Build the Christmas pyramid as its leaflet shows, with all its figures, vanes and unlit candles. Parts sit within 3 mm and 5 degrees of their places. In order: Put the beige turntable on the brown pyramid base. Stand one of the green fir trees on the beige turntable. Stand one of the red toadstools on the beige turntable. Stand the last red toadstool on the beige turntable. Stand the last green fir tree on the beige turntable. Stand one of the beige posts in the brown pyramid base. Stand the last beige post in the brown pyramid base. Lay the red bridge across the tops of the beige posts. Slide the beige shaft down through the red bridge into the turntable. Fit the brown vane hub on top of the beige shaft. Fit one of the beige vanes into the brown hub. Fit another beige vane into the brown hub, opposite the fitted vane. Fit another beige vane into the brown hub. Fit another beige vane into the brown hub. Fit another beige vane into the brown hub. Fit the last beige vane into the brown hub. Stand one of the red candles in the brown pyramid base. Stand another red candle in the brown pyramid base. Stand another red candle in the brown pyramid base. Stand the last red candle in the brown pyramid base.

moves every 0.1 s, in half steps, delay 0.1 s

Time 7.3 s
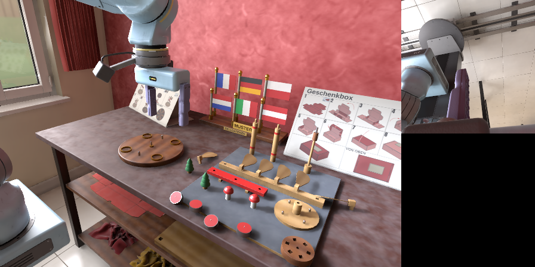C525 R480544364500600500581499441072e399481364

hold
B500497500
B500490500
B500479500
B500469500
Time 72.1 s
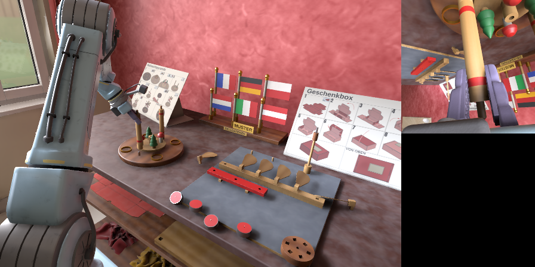C525 R450585457554583516472500596018e446504381

R500502500500498500500
hold
R500500500
R498504501
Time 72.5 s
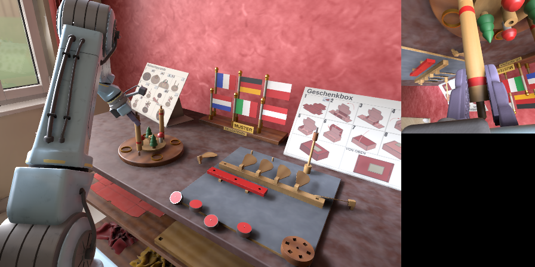C525 R449586457554583517471500596018e446505382

R495508504
R495510504
R498510501
R500510500
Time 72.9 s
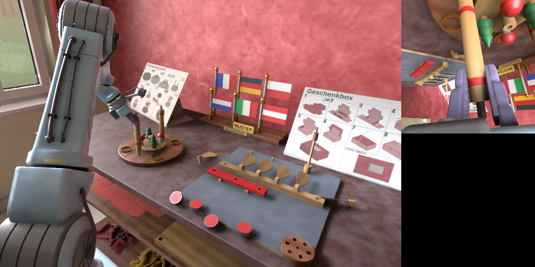C525 R449588457554583517471500596018e446506383

R500516500
R500520500e505510511
R500520500e505510511
R500514500e502506508
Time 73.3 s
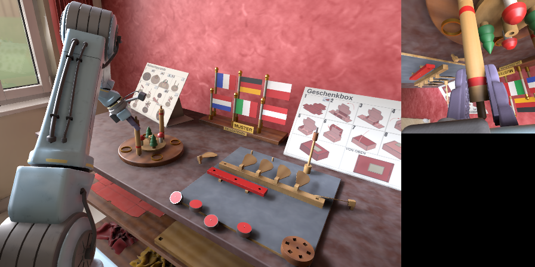C525 R449591457554583517471500596018e446507384

hold
hold
hold
R499500498500500500510
R499500498500500500507
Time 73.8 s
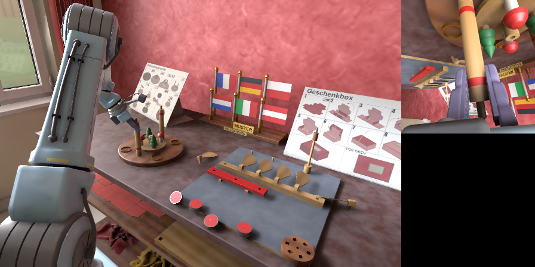C525 R449592457554583517471500596018e446508385

R500500500
hold
hold
hold
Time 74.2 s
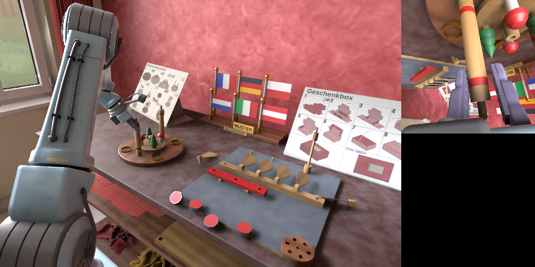C525 R448593457554583517471500596025e446508385

hold
R501482498500500500519
R501460496
R501440498
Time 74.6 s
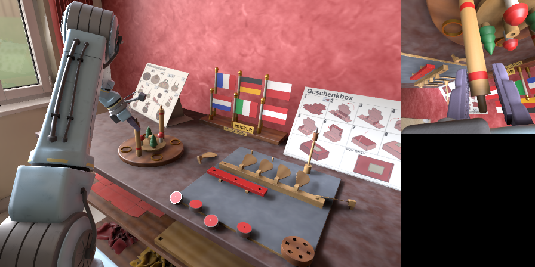C525 R449590457554583517471500596030e446507384

R504432499
R520438490501506504500
R541456478503512510500
R567492466505518517500
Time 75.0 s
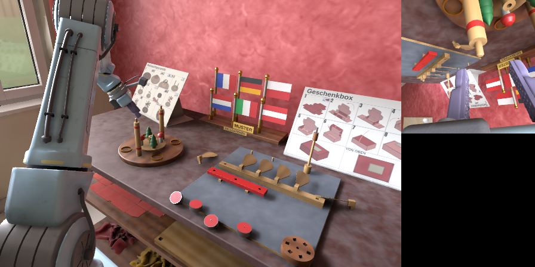C525 R452576455553584516474498596044e447501378

R582526458508522521500
R589538456508524521500
R587538454506524521500
R589538454506526521500
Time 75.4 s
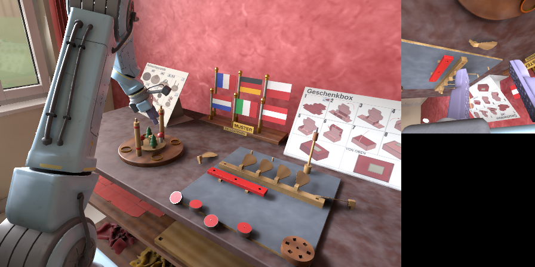C525 R470581446542590513491490599044e458496370

R589540454504526520500
R591538453504526520500
R589538456504526520500
R589538454502526520500
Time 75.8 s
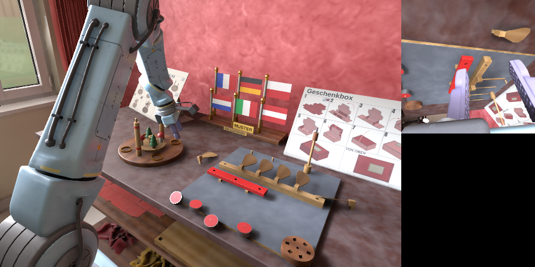C525 R489590435530595509512487598044e470495365

R587538454501526518500
R589538454501526518500
R589538454499526519500
R589538454499528517500
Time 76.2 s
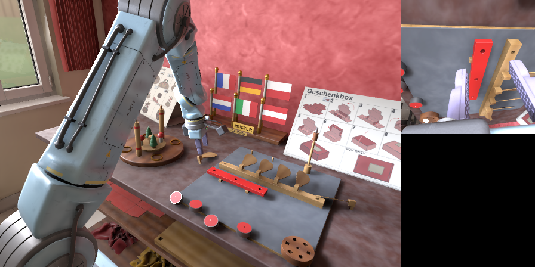C525 R509598425517598505533489594044e484498361

R587538454497528518500e575532478
R585536457497526518500
R580538458496524516500
R554538472497516511500
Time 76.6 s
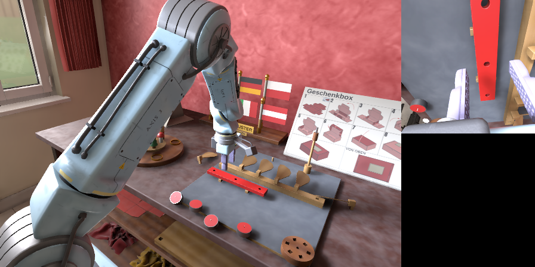C525 R528607415504600501553497585044e500504357

R527536486499508504500
R509522495500504500500
R504506499500502500500
hold
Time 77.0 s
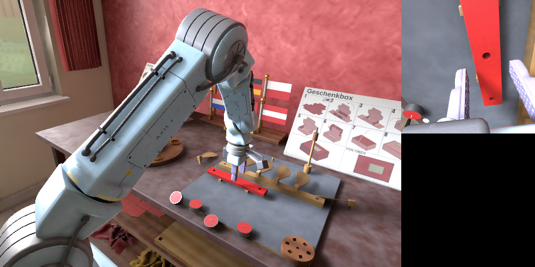C525 R534613412500600500558500581044e507510356

hold
R496514507
R493528512
R498532513500498500500
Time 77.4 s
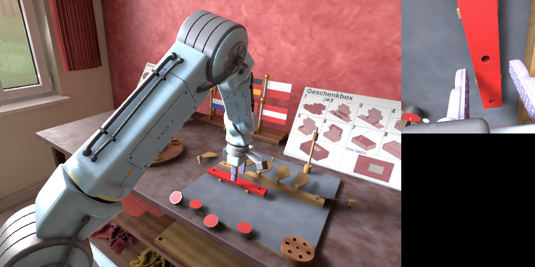C525 R533615413500600500558500581044e507510357

R500526508
R501516504
hold
hold
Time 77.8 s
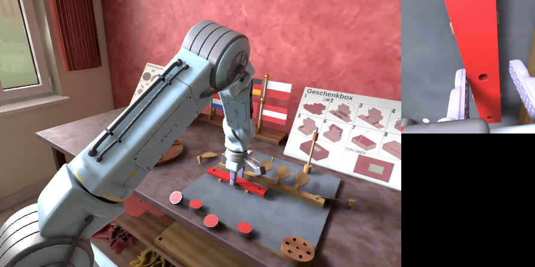C525 R533620414500600500558500582044e509514360

hold
R500500500500500500460
R500500500500500500460
R500500500500500500460
R500500500500500500464
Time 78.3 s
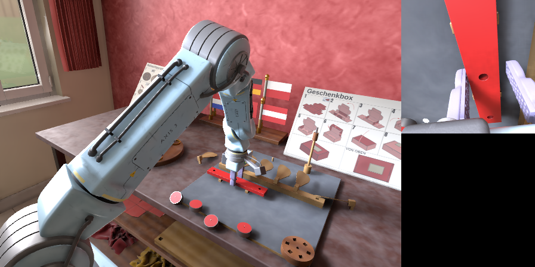C525 R533620414500600500558500582035e509514360

hold
hold
R500490500
R500472500
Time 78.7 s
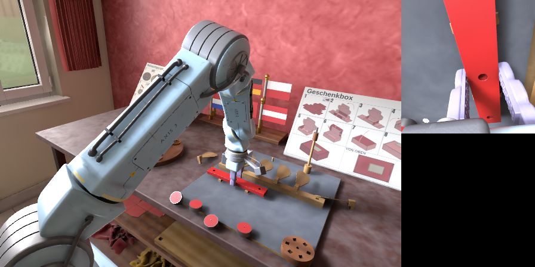C525 R533620414500600500558500582031e509514360

R488454510500506500500
R470444525500516500500
R448444544500526500500
R435454556500534500500
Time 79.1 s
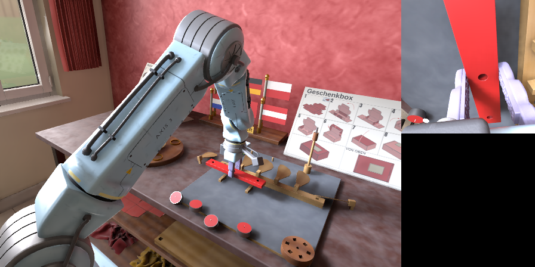C525 R530611417500600500562500578031e504509359

R426462563500538500500
R424464561500540500500
R424464561500538500500
R425464563500538500500
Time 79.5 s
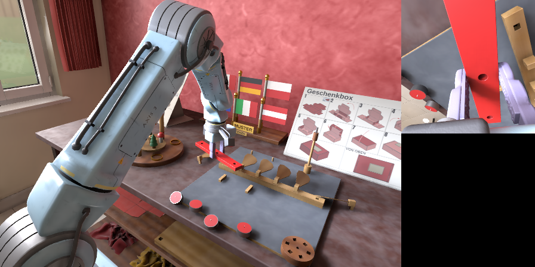C525 R515601430500600501582500558031e493506366

R425464563500540500500
R425464563500540500500
R425464563500538500500
R423464564500538500500
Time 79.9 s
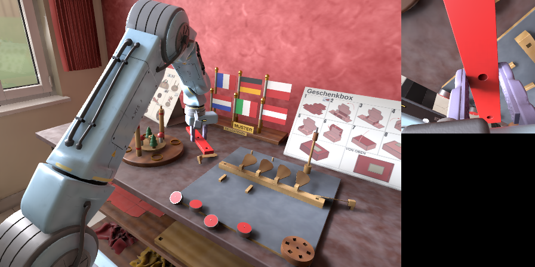C525 R498593444500600501595500530031e481505374

R425464563500538500500
R426466563500540500500
R424466561500540500500
R424464561500538500500
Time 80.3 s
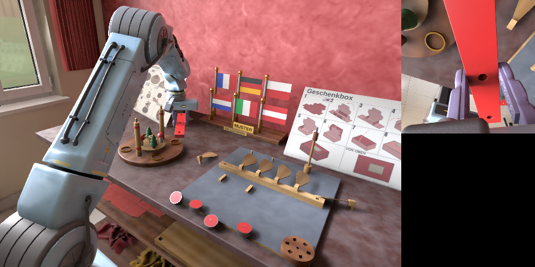C525 R481585458500600501600500500031e470508382

R426466563500538500500
R428468560500536500500
R437480549502530499500
R461504532502518499500
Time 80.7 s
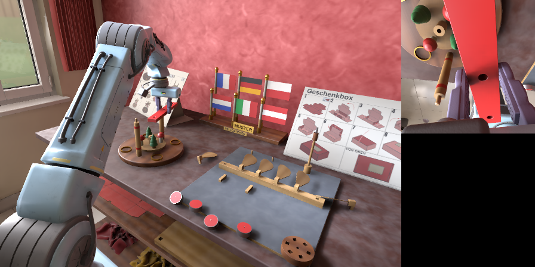C525 R465577472500600500596500471031e459516392

R484514515500510500500
R497510505
hold
R500500500
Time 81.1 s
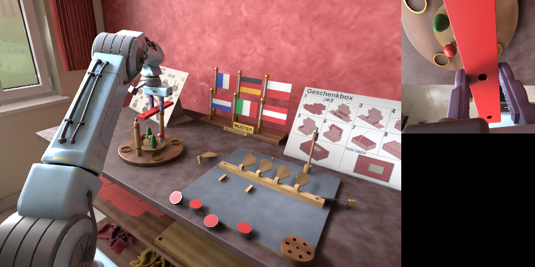C525 R460579476500600501592500462031e455520395

hold
R490500503
R477502509
R466504512499502498500
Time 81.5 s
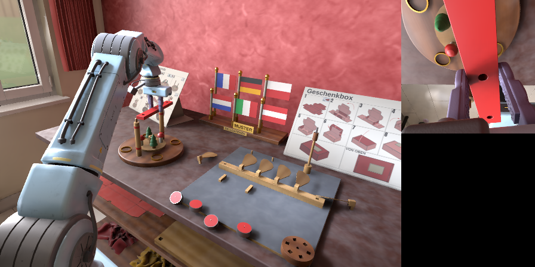C525 R458579477500600501592500462031e455520396

R464506512
R472504510498500499500
hold
R496502501500500500500
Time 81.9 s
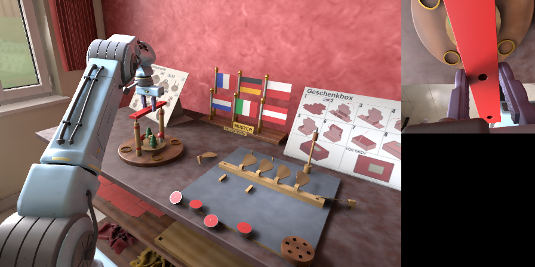C525 R452580480502600500592498461031e451524398

R500506500
R500510500
R500516500
R500516500
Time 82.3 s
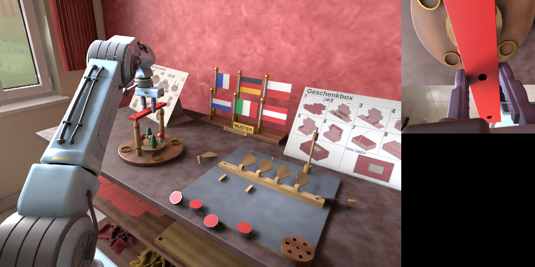C525 R452581480502600500592499461031e450524399

R500516500
R500512500
R500506500
hold
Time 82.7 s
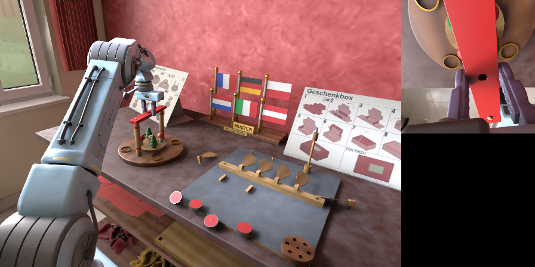C525 R452584480502600500592499461031e451525399

hold
R500502500500500500510
R500502500500500500506
hold
hold
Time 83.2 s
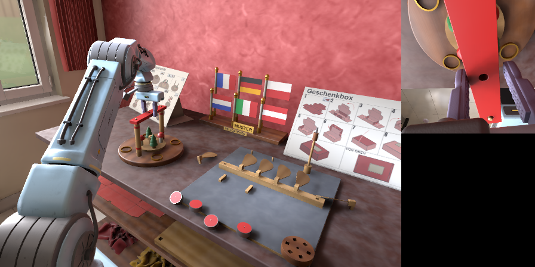C525 R452585480502600500592499461041e451525399

hold
hold
R498480501
R502462499500498500500
R525452493501488496500
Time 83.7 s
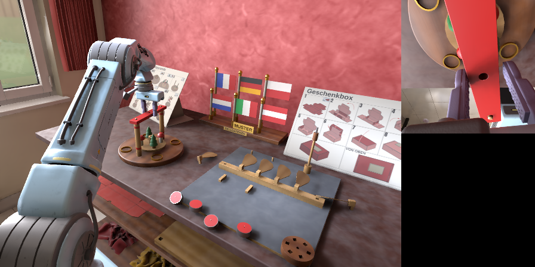C525 R451583480501600500592499461037e450525399

R554454486500478494500
R583468478501466489500
R599488474500458485500
R606498470499456484500
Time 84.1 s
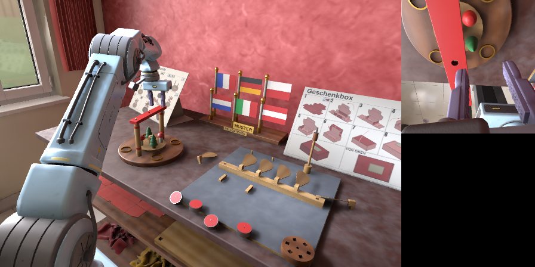C525 R462574477507600501597494477037e455520395

R608498469498454484500
R608496469496454485500
R606498472496456485500
R606498472495456483500
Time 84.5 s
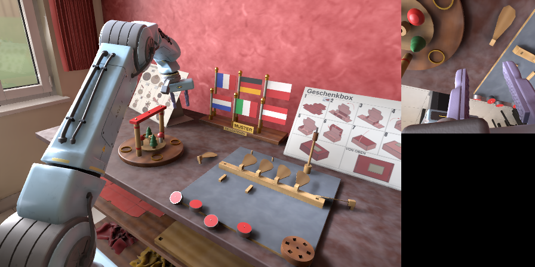C525 R486573470518598504598482511037e464513388

R604496472493458483500
R604496472493458483500
R608498471491456482500
R608496469489458482500
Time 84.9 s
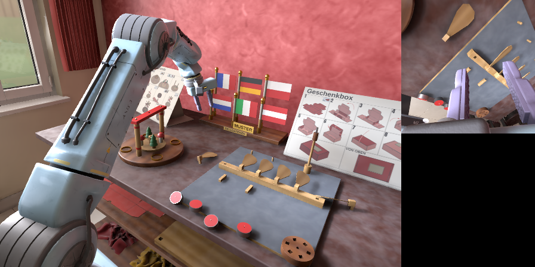C525 R509573463529596507585472544037e473510383

R606496470489458482500
R606496470488458481500
R604496470486458481500e548502478
R606498472484460482500
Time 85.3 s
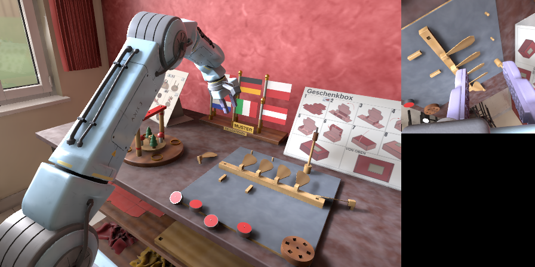C525 R533572456539591509562466571037e482510378

R608496471484460482500
R604496472484460480500
R604498470484462480500
R606496470482462480500
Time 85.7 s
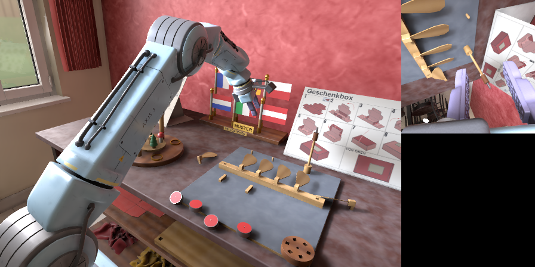C525 R556571449549586511532470590037e493512374

R608496469479462479500
R606498472477462479500
R604496472477464478500
R602496471477466478500
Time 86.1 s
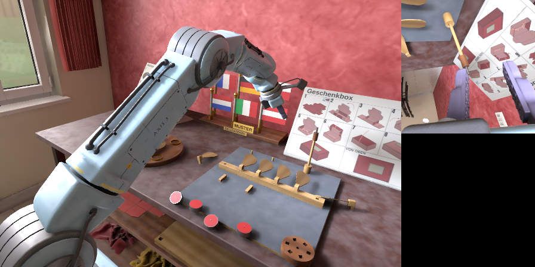C525 R580570443558580514500483599037e503517371

R594500473478468481500
R566512483486478487500
R535522492491488492500
R512516499
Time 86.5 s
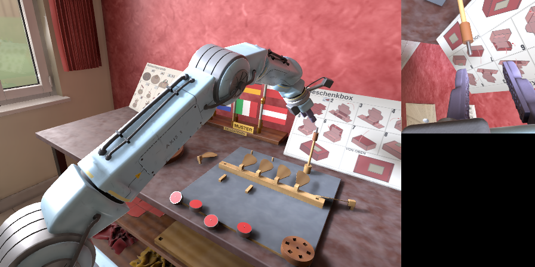C525 R599571437565574516477500597037e512524369

R504506499
hold
hold
R506512498501500498493
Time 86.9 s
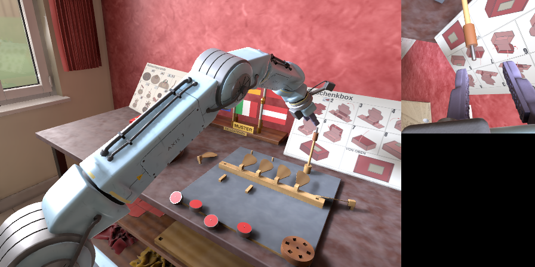C525 R601573436566573516475502597037e513526369

R513524496501500496500
R516534499
R513536502
R514538504
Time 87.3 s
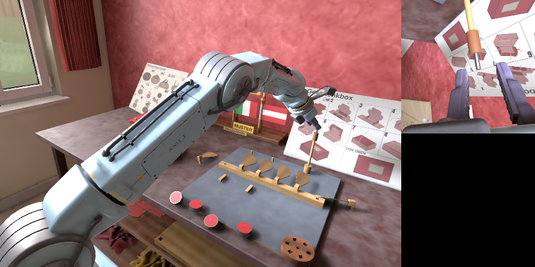C525 R603578436568572516475502597030e514528369

R514536504
R510532505
R506522507
R504512505
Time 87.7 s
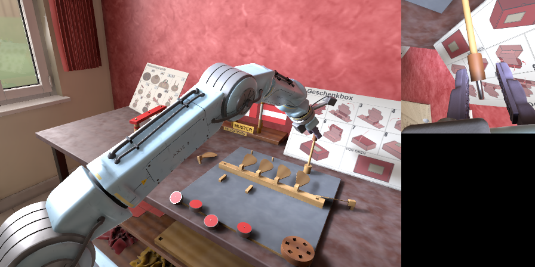C525 R606586437568572516475502597030e516533371

hold
hold
R500500500500500500470
hold
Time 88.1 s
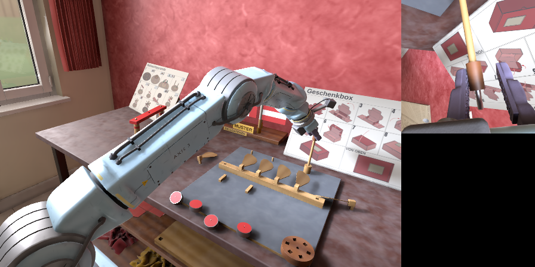C525 R607587438568572516475502597030e517535372

hold
hold
hold
hold
